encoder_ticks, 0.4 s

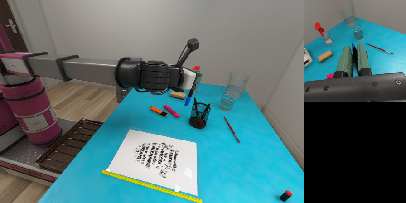R joints 17 98 247 260 74 -69 105, 1050 -159 273, 63 75 -21, 76 -65 -3, 12. Camera 1008 -644 453, -19 83 -53, 97 24 3
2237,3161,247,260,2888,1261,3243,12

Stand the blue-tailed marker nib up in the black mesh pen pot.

2202,3133,250,263,3093,1294,3104,0
